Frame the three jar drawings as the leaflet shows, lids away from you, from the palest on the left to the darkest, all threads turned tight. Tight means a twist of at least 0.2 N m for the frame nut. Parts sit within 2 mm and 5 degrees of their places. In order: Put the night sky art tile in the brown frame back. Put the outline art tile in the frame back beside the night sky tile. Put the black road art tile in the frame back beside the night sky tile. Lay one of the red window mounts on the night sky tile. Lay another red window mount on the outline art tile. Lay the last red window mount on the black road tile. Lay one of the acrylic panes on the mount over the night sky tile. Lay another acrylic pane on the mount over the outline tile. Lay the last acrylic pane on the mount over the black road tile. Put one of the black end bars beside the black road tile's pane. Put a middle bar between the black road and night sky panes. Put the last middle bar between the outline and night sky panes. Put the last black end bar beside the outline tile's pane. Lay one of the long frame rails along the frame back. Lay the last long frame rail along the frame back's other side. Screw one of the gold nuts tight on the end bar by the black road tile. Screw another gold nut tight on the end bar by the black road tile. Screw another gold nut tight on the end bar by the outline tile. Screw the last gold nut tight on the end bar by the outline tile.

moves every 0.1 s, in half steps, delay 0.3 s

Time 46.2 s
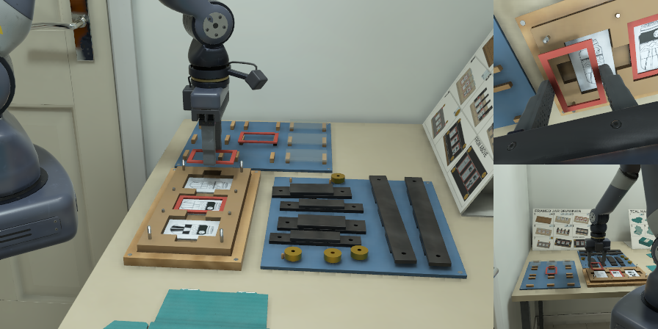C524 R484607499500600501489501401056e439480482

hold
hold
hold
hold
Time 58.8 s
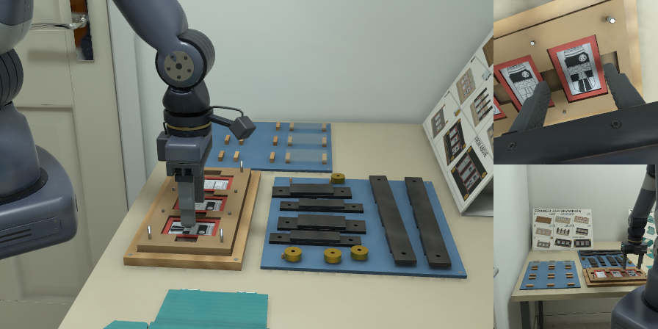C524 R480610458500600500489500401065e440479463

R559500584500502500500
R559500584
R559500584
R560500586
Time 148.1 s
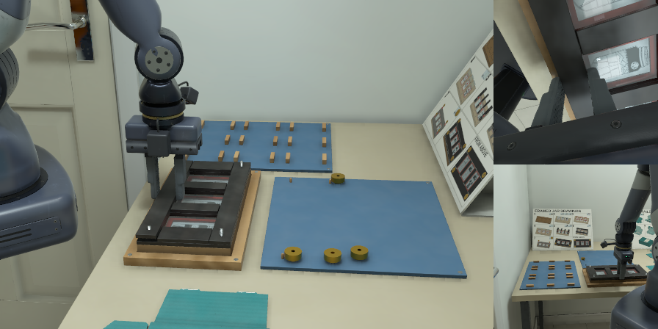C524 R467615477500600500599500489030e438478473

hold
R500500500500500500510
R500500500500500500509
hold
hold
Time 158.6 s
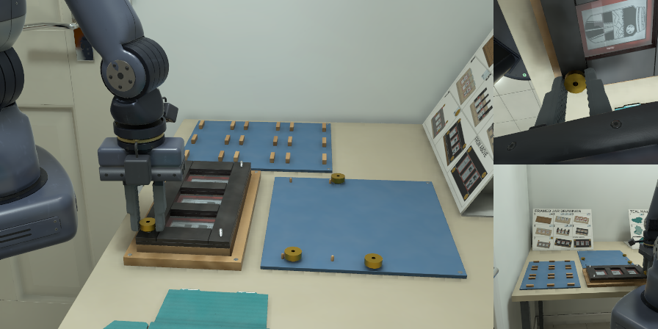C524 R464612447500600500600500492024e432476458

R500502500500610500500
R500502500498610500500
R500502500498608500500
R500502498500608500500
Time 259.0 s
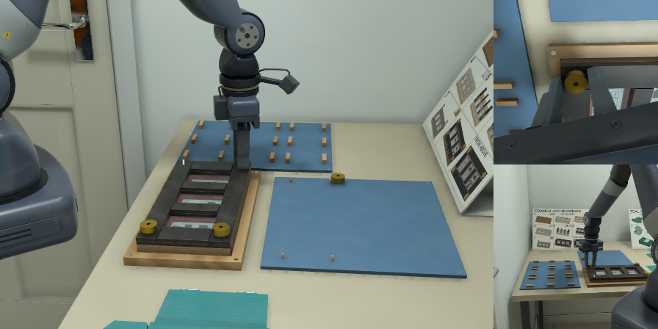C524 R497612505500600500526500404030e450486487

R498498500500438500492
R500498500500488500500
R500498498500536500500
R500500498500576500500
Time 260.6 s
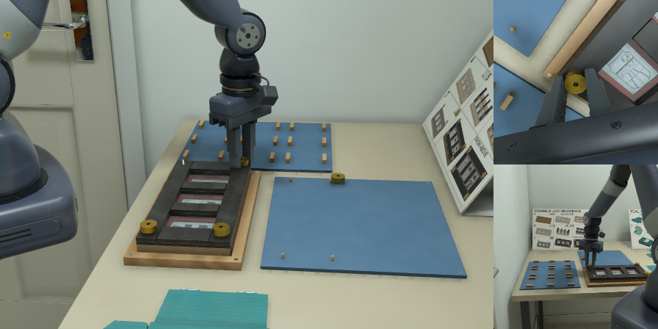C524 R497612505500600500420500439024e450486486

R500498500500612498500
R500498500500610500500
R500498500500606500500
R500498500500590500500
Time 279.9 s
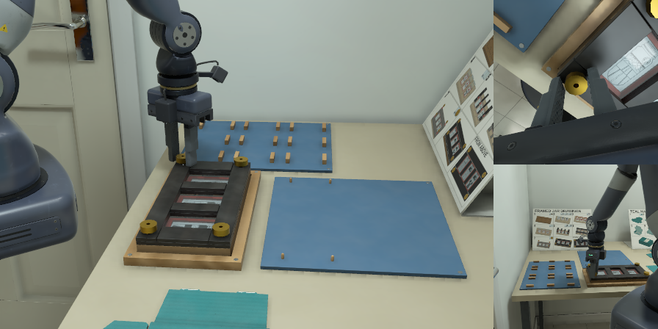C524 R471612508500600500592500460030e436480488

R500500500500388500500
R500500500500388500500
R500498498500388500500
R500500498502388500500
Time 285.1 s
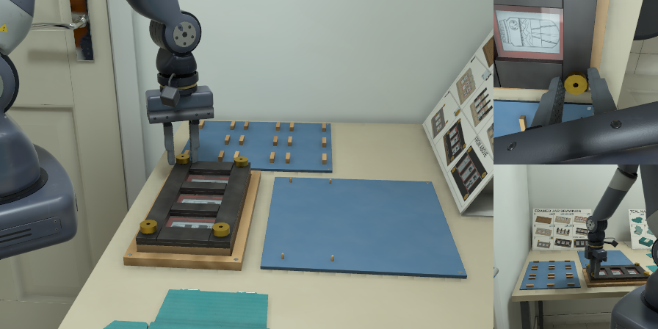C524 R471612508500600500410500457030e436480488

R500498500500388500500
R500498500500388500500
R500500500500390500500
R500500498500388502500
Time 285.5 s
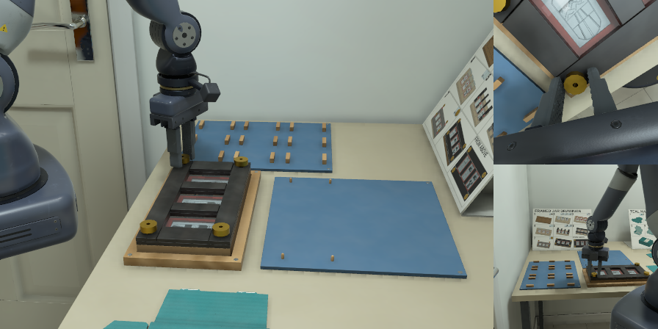C524 R471612508500600500461500408030e436480488

R500500498500390502500
R500500498500390500500
R500498498502388500500
R500498500502390500500
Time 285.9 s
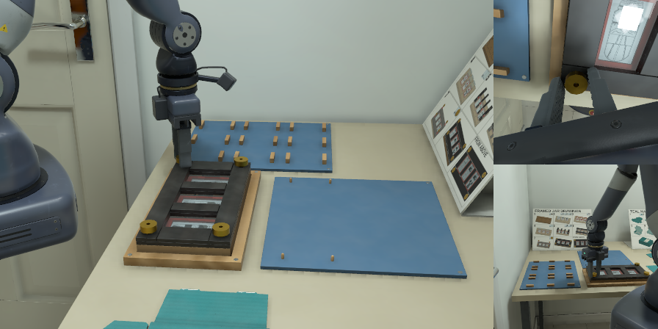C524 R471612508500600500550500414030e436480488

R500500500500390500500
R500500498500388500500
R500500498500388500500
R498498498500388500500
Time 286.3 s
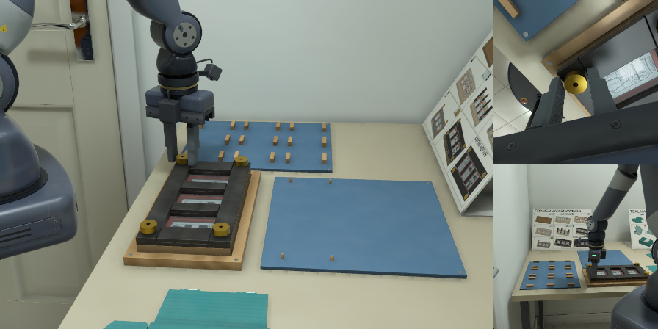C524 R471612508500600500598500479030e436480488

R498498500500390500500
R500500500502390500500
R500500498502390500500
R500500498500388500500
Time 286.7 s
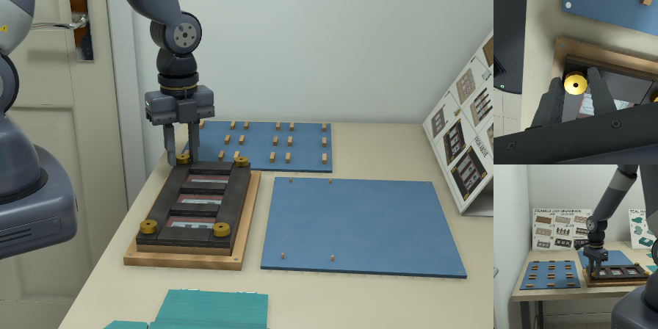C524 R471612508500600500587500550030e436480488

R500498500500394500500
R500498500500412500500
R500500498500440500491
R500500498500488500500
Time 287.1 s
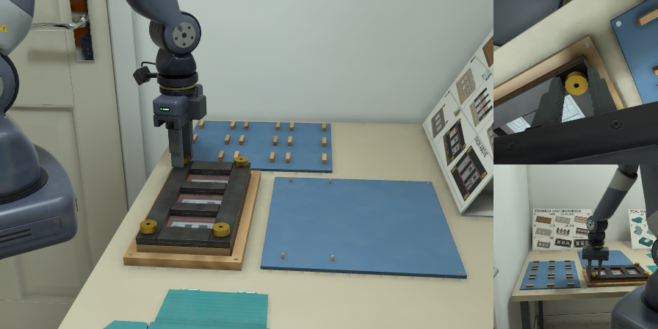C524 R470612508500600500522500598030e436479488

R500500498500536500500
R500498500500576500500
R500498500500600500500
R500500498500610500500
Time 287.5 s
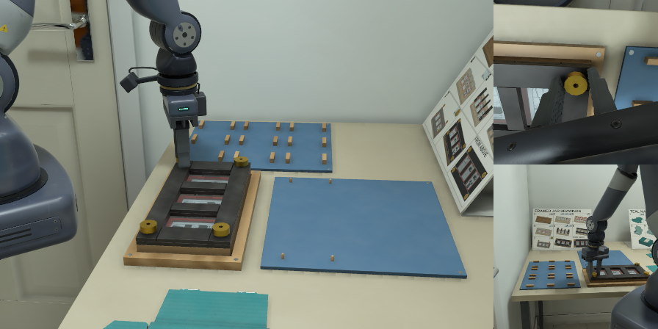C524 R470612508500600500484500599030e436480488

R500500498500610500500
R500500498500610500500
R500500498500610500500
R500500498498610500500
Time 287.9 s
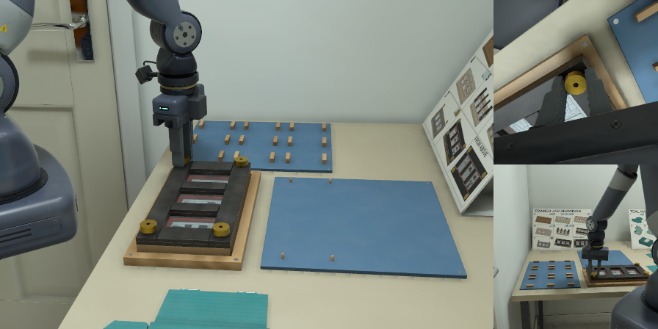C524 R471612508500600500555500583024e436479488

R500500498498610500500
R500500498500612500500
R500500498500610500500
R500500498500610500500
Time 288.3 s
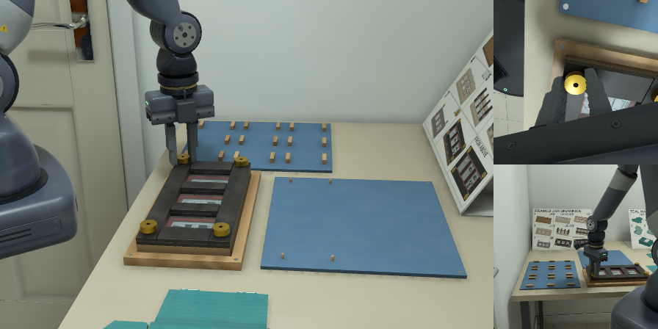C524 R471612508500600500596500527024e436479488

R500500498498610500500
R500500498498610500500
R498500498500612500500
R498500498500612500500
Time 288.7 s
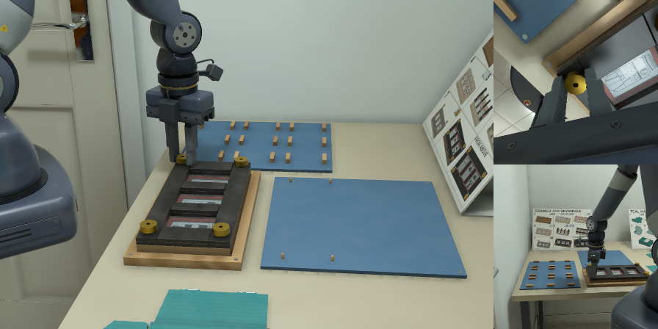C524 R471612508500600500579500439024e436480488

R498500498500612500500
R500500498500612500500
R500500498498610500500
R500500498498612500500
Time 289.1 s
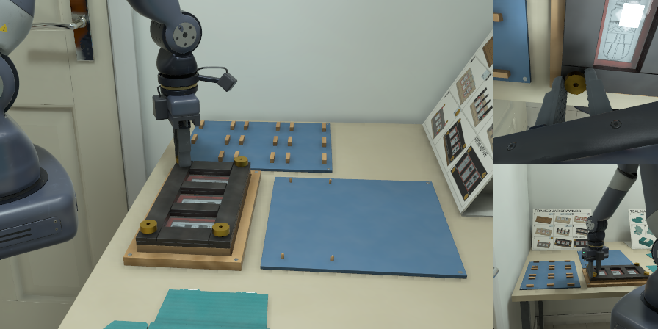C524 R471612508500600500518500402024e436480488

R500500498500612500500
R500500498500612500500
R500498498500610500500
R500498498498612498500
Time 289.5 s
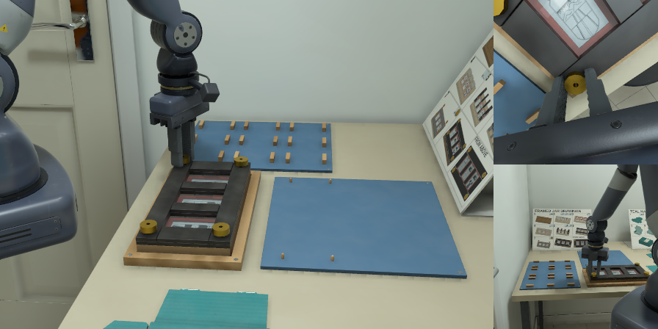C524 R471612508500600500431500428024e436480488

R500498498498612498500
R500498500500612500500
R500498500500606500500
R500498500500586500500
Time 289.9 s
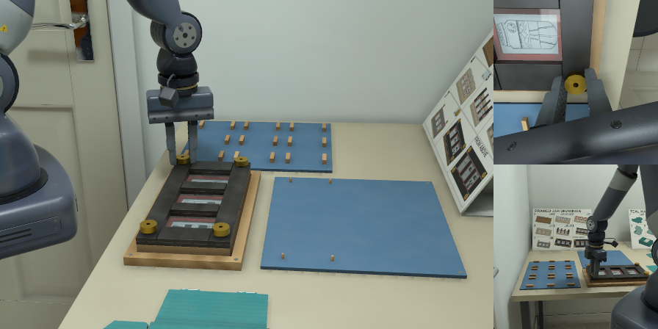C524 R471612508500600500400500491024e436480488

R500498500500564500500
R500498500500536500500
hold
hold
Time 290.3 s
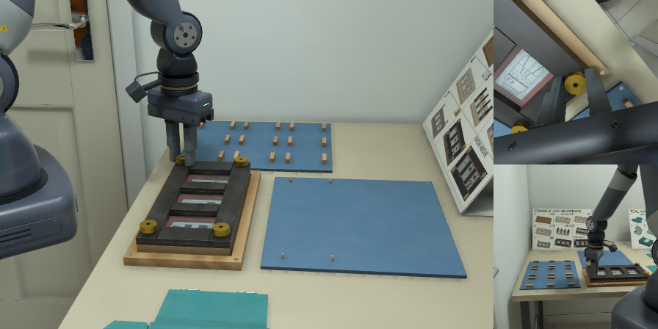C524 R471612508500600500425500566024e436480488

R500498498500476498506
R500498498500450500500
R498500498500422500500
R500500500502402500500
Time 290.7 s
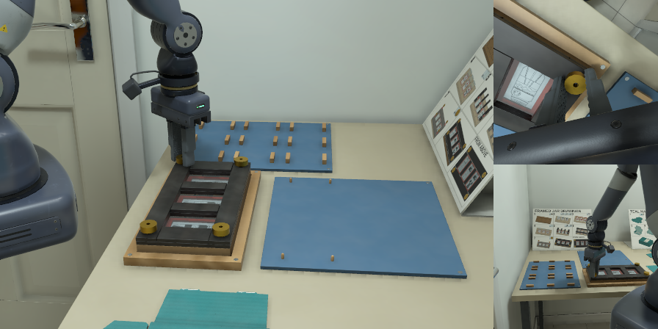C524 R471612508500600500432500574024e436480488

R500500500502392500500
R500500500500388500500
R500500498500388500500
R500498498500388502500
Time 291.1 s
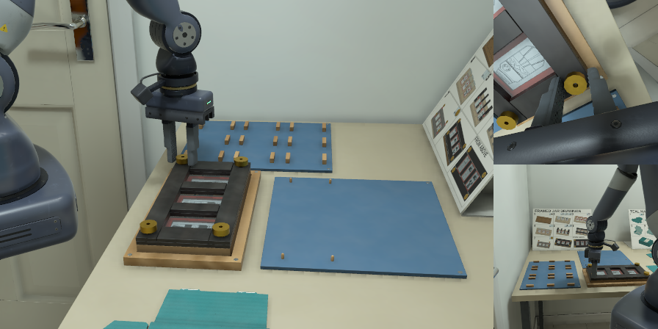C524 R471612508500600500402500519030e436479488

R500498498500388502500
R500500500502390500500
R500500498502388500500
R500500498500388500500
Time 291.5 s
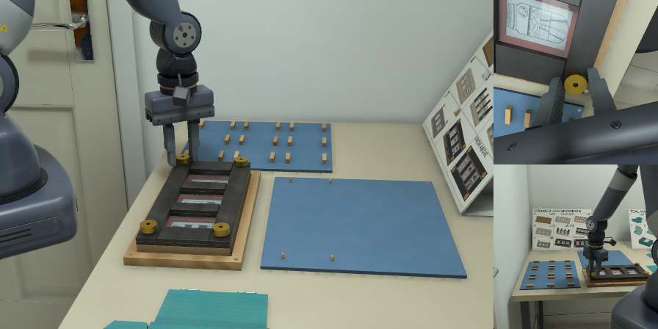C524 R471612508500600500415500448030e436480488

R500498500500388500500
R500498500500390500500
R500500498500388500500
R498500498500390500500
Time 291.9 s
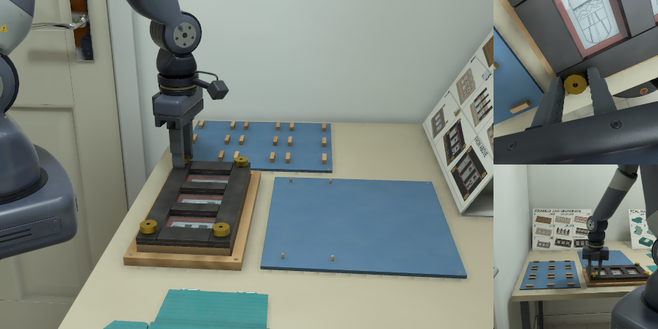C524 R471612508500600500481500402030e436480488

R498500498500388502500
R500498500500388502500
R502500500502390500500
R500500498502388500500
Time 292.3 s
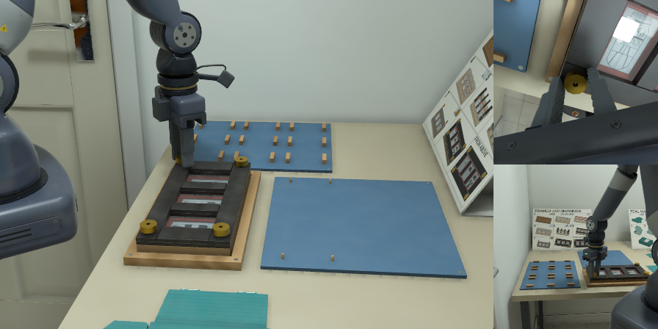C524 R470612508500600500559500419030e436479488

R498500498500388500500
R500498500500388500500
R500498500500390500500
R500500498500390500500
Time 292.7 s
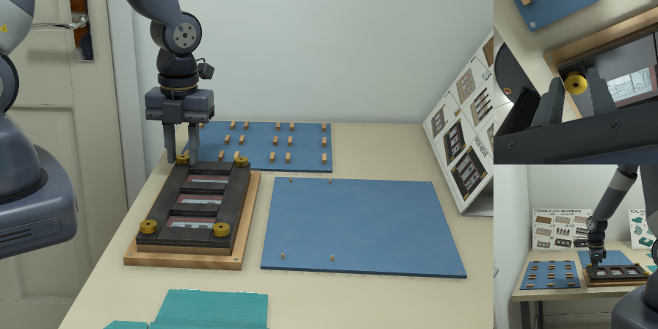C524 R471612508500600500600500500030e436480488

R500500498500390500500
R500500498502390500500
R500498498502386502500
R500498498500394500500
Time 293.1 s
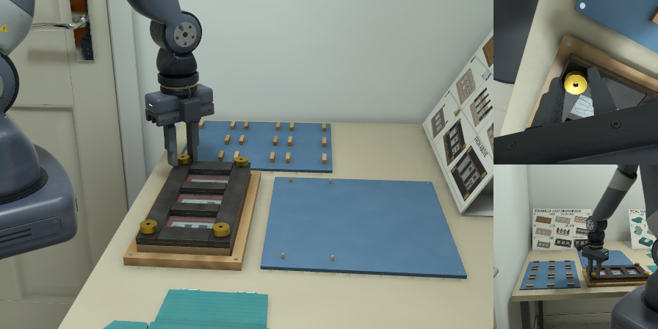C524 R471612508500600500575500566030e436480488

R500500500500412500500
R498500500500440500492
R500500500500488500500
R500498498500536500500
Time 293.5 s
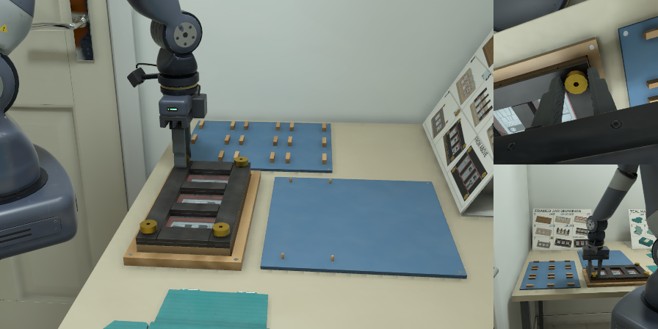C524 R471612508500600500503500600030e436479488

R500498498500576500500
R500500498500600500500
R500500498500608500500
R500500498500612500500
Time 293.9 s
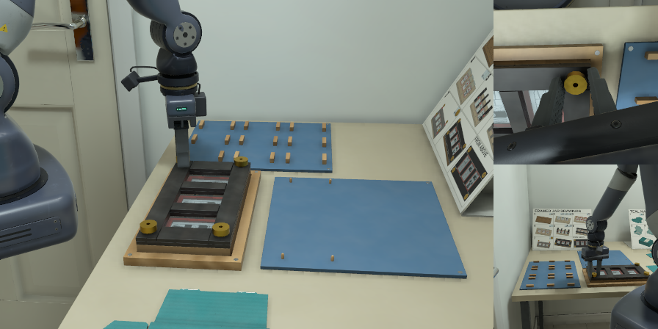C524 R471612508500600500490500600030e436480488

R500500498500610500497
R500500498498612500500
R500500498498612500500
R500500498500610500500
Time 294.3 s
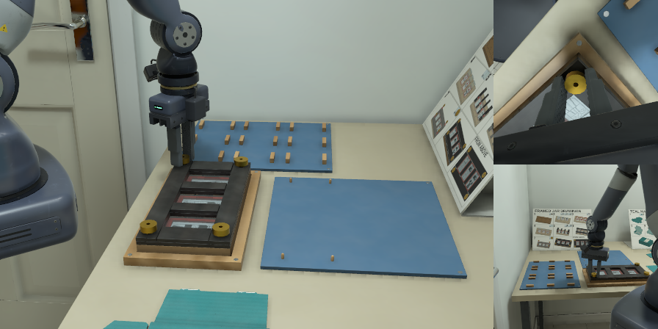C524 R471612508500600500571500571025e436479488

R500500498500612500500
R500500498498614500500
R500500498498612500500
R500500498500612500500
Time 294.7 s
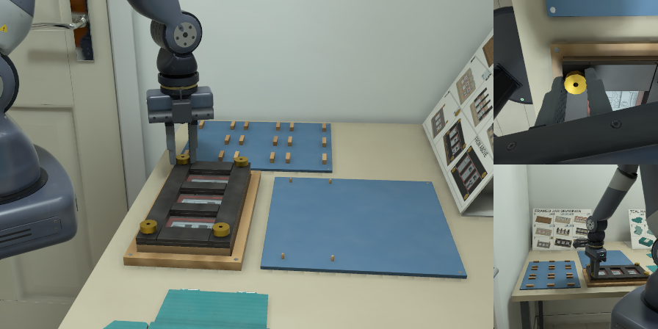C524 R471612508500600500600500507025e436480488

R500500498500612500500
R500500498498612500500
R500500498498612500500
R500500498500610498500
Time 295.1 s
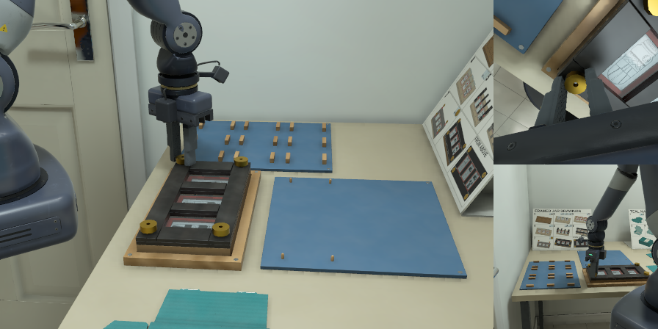C524 R471612508500600501564500424024e436480488

R500500498500612498500
R500500498500610500500
R500500498500612500500
R500500498498612500500
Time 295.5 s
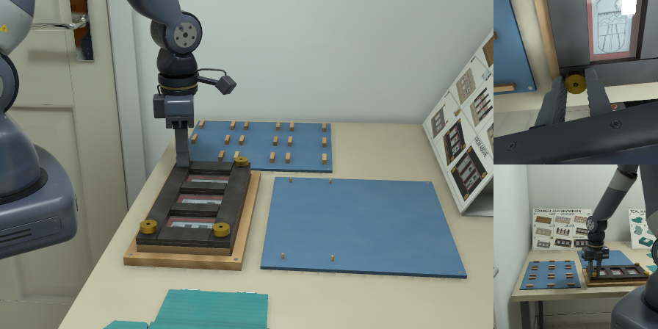C524 R471612508500600500497500400024e436480488

R500500498498612500500
R500498500500612500500
R500498500500612500500
R500498500500612500500
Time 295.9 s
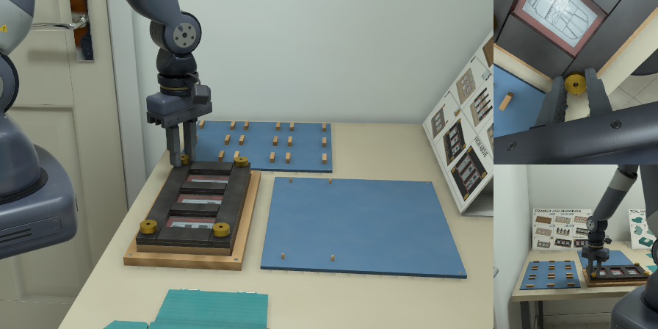C524 R471612508500600500425500434024e436480488

R500498500500612498500
R500498500500608498500
R500498500500586500500
R500498500500564500500
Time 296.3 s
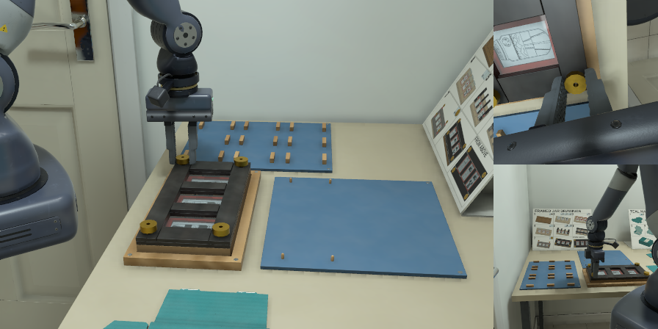C524 R471612508500600500403500523024e436480488

R500498500500534500500
hold
R500498498500502500500
hold
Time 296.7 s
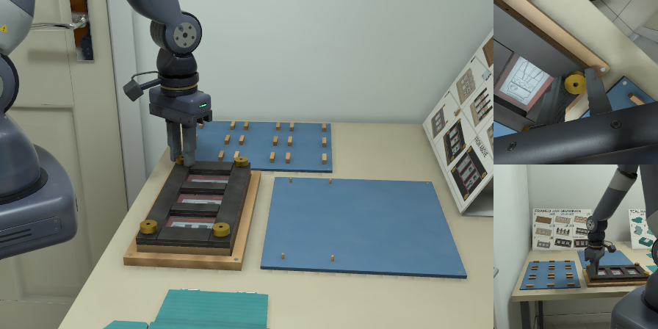C524 R471612508500600500431500572024e436480488

hold
R500498500500476500505
R500498500500450500500
R500500498500424500500
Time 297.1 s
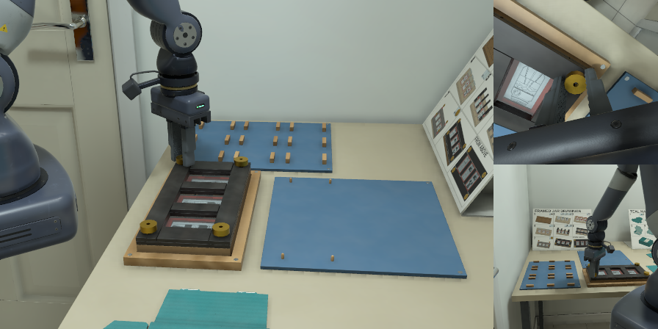C524 R471612508500600500432500574024e436480488

R498500498500404500500
R498500498500392500500
R500500498502392500500
R500500498502392502500
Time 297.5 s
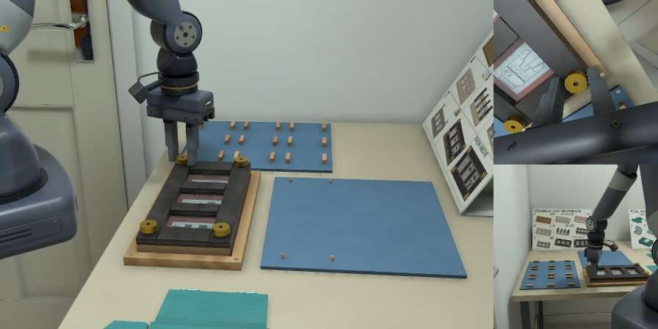C524 R471612508500600500408500539029e436480488

R500498500500390502500
R500498500500390500500
R500500500500390500500
R500500498502392500500
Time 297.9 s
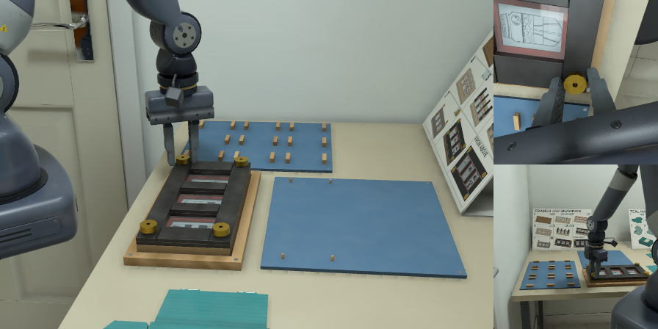C524 R470612508500600500408500461029e436480488

R500500498502392500500
R500498498500390500500
R500498500500392500500
R500500500500392500500
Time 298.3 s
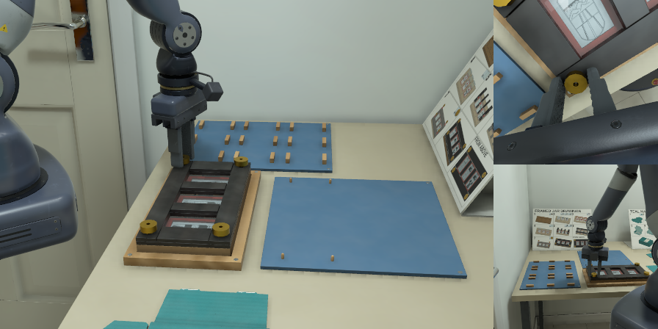C524 R471612508500600500477500403029e436479488

R500500498500392500500
R500500498500392502500
R500498498500392502500
R500498500500392500500
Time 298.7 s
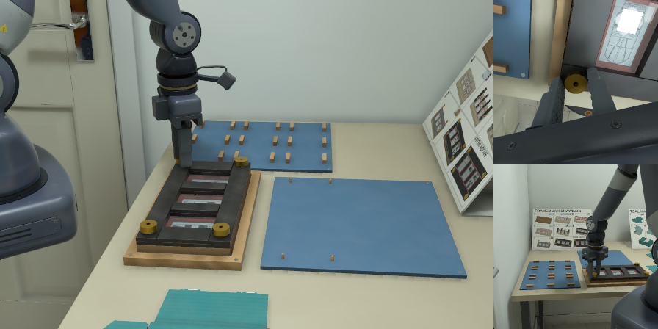C524 R471612508500600500555500416029e436480488

R500500500502390500500
R498500498502392500500
R500500498500392500500
R500498498500390500500
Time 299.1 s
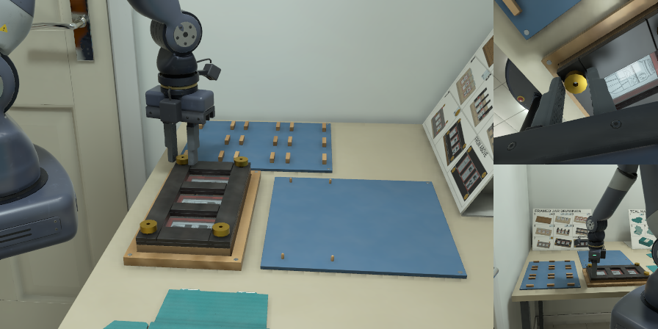C524 R471612508500600500596500472029e436480488

R500500500500390500500
R500500498500390500500
R500500500500396500500
R500498500502414500500
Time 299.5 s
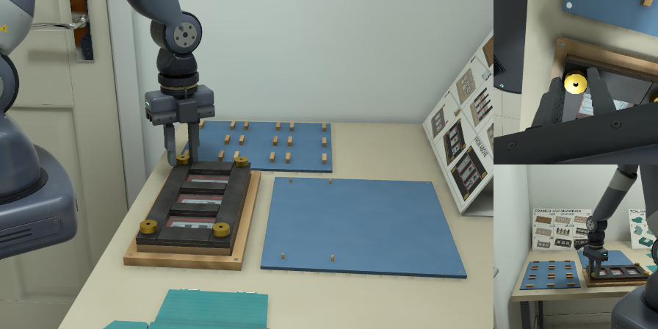C524 R471612508500600500580500560029e436480488

R500498498502442500492
R500500498500488500500
R500500498500534500500
R500500498500574500500
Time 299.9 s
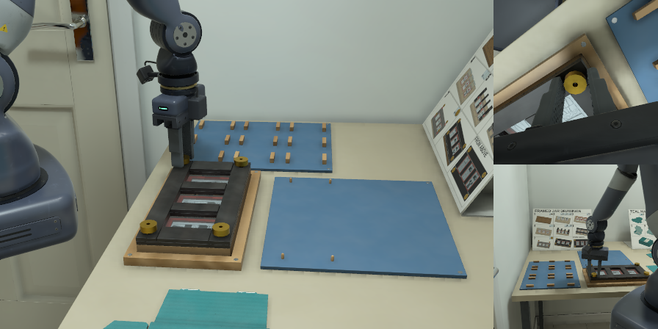C524 R471612508500600500534500594029e436480488

R500500498500598500500
R500500498500606500500
R500500498498608500500
R500500498498608500500
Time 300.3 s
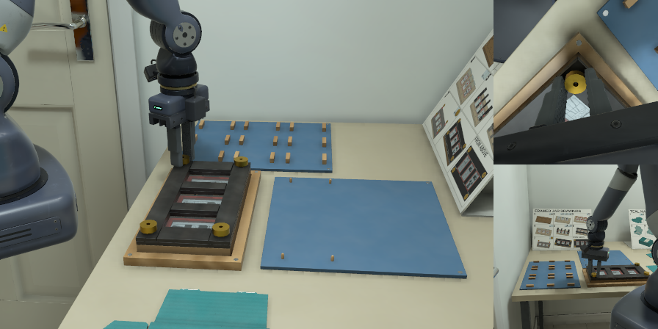C524 R471612508500600500562500578024e436479488

R500500500500610500500
R500500500500610500500
R500500500500608500500
R500500500500608500500
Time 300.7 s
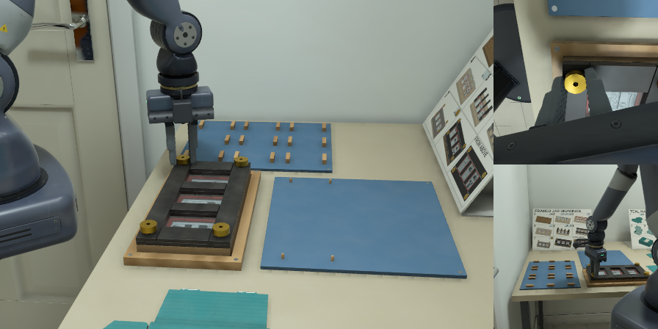C524 R471612508500600500600500510024e436480488

R500498500500608500500
R500498498500606500500
R500498498500606500500
R500498498498610500500
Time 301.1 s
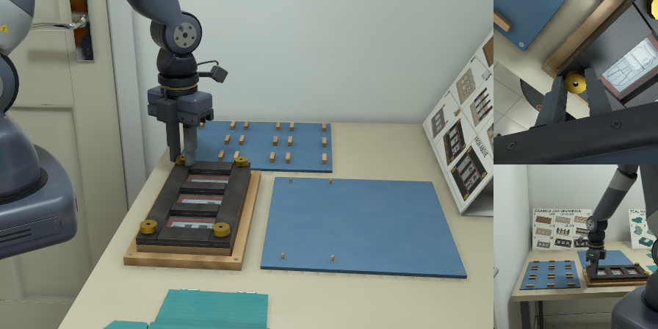C524 R471612508500600500568500427024e436480488

R500498498498606500492
R500498500500606498500
R500498500500606498500
R500498500500596500500
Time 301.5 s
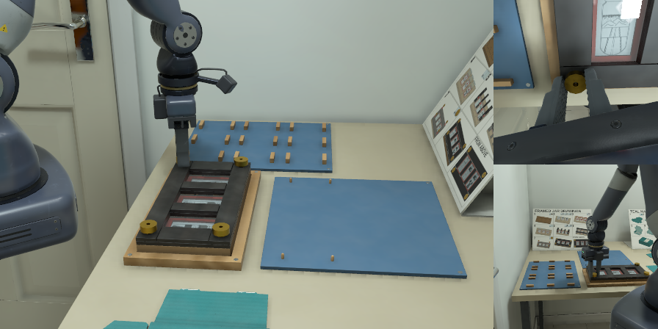C524 R471612508500600500505500400024e436480488

R500498498500580500500
R500498498500564500500
R500498498500550500500
R500498498500542500500
